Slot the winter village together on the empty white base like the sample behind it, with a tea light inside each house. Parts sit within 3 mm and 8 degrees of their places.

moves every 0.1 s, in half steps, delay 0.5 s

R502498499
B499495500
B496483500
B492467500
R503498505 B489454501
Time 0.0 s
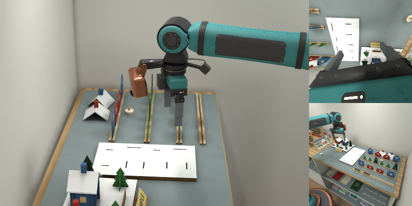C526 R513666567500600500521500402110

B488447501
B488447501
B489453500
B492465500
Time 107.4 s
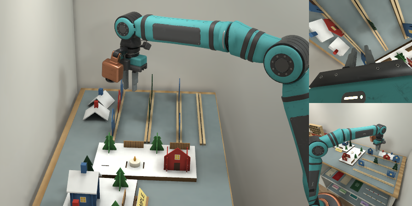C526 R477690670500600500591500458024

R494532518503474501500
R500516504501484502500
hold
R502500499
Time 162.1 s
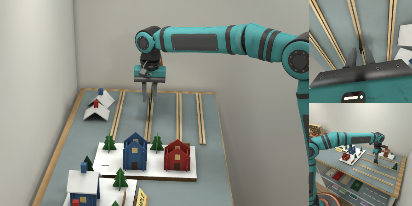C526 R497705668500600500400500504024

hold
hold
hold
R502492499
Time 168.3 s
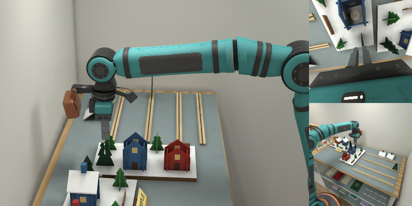C526 R465691590501600500505500400013

R539494624502464496500
R539494624502462496500
R539494624502462496500
R538496622502462496500
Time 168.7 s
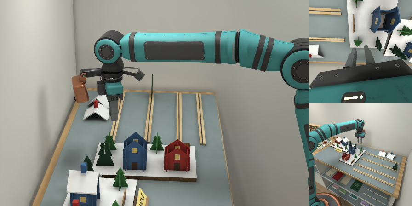C526 R470688611502600500527500404023

R538496622503464498500
R536496623505464497500
R538494622505462497500
R538494622505462497500
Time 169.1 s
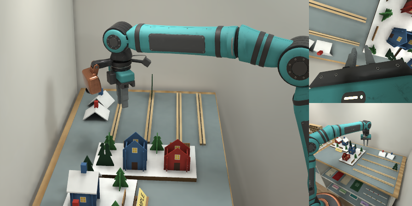C526 R476687633504600502549500413023

R538494622503462498500
R536494623503464498500
R536494623503464498500
R536496623505462497500
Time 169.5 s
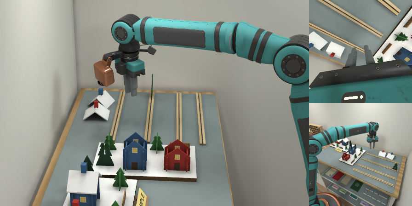C526 R482687655505600505567500426023

R539496624505462497500
R538496622505462497500
R538496622504464500500
R536498623504464500500
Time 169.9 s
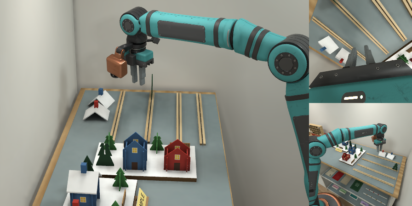C526 R488687677505600507582500443023

R534508613504464500500
R529520597504462500500
R521532569504464500500
R512538539504468500500
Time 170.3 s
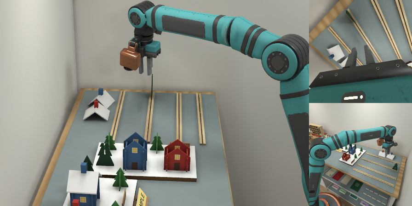C526 R494687699504599511593500464023

R506532517504478500500
R502518503
R502504499502496499500
hold
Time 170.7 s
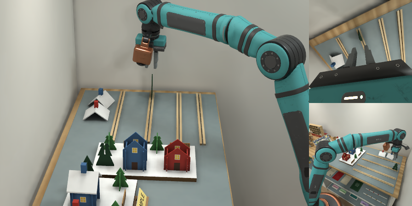C526 R499690717502599513599500486023

hold
hold
R504510500
R503526501
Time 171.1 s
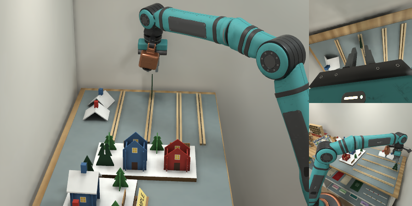C526 R499694719500599515600500495023

R503534501
R502532499
R503522498
R502512499
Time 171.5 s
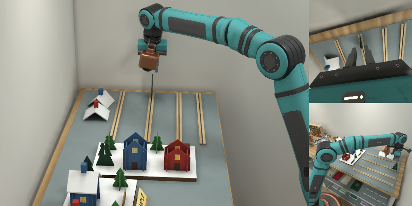C526 R499695719501599515600500496023

R502504499
hold
R502498496500500500476
hold
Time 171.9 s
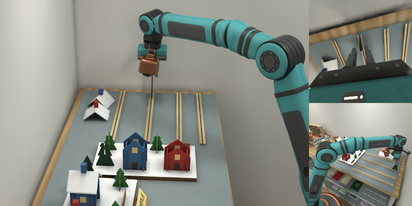C526 R499701719501599515600500495023

hold
hold
R503492501
R502476499
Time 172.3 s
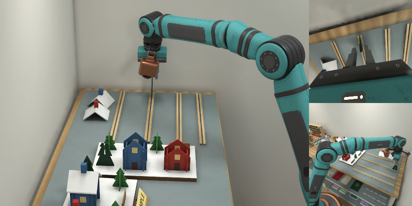C526 R499702720501599515600500495022

R501454494
R496428474
R487414449
R479424417
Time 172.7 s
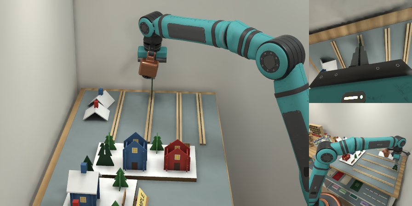C526 R499702719501599515600500495002

R472444393
R469462378
R467472374
R469476373
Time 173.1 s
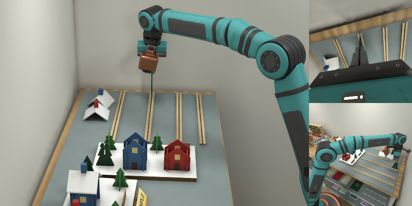C526 R498692716501599515600500496002

R467480374
R468478372
R466478373
R466478373
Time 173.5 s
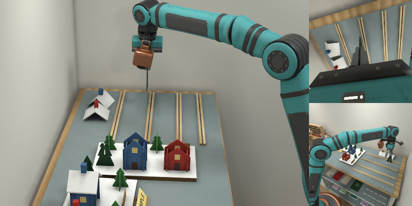C526 R493684696501599516600500495002

R467478374
R467478374
R468478372
R466480373
